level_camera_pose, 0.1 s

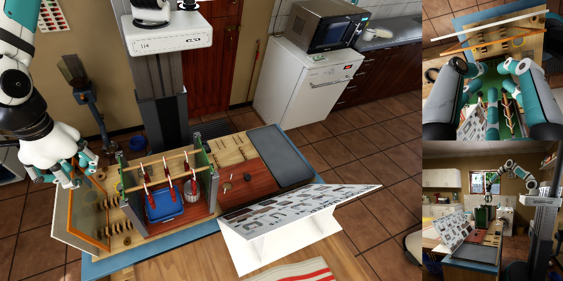R -305 428 255, 0 100 1, 72 -1 69, 36, tips 0 -26 147, 24 -8 147, 15 21 147, -15 21 147, -24 -8 146. Base. Camera 757, 3 76 65, 100 -4 0
R424607314500600501572499569036t500500500i500500500m500500500r500500500l500500500 B500500500

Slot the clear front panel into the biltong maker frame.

R421607313500600501561499579036
